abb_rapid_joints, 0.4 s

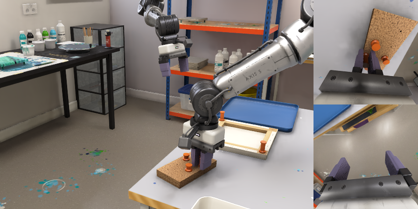R joints 19 33 -81 117 32 -74 -33, 202 -56 159, -10 24 -97, 92 38 0, 94. L joints 8 45 -45 77 45 -57 46, 351 397 37, 0 -1 -100, 39 -92 1, 15. Torso joints 622. Base. Camera 757 1032 462, -38 -86 -34, -92 40 0
T_ROB_R: MoveAbsJ [19.4,33.4,-81.4,117.3,32.0,-74.4,-32.9], vmax, fine, tool0;
T_ROB_R: g_MoveTo 94.0;
T_ROB_L: MoveAbsJ [7.9,44.7,-44.9,77.2,44.9,-57.0,46.1], vmax, fine, tool0;
T_ROB_L: g_MoveTo 15.1;
Set_torso [622.4];
Set_base [0.0,0.0,0.0];

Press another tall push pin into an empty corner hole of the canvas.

T_ROB_R: MoveAbsJ [19.5,33.5,-81.4,117.3,32.1,-74.4,-33.0], vmax, fine, tool0;
T_ROB_L: MoveAbsJ [8.8,43.5,-45.7,76.0,42.7,-58.6,47.4], vmax, fine, tool0;
T_ROB_L: g_MoveTo 0.0;
Set_base [-0.1,-0.1,0.0];
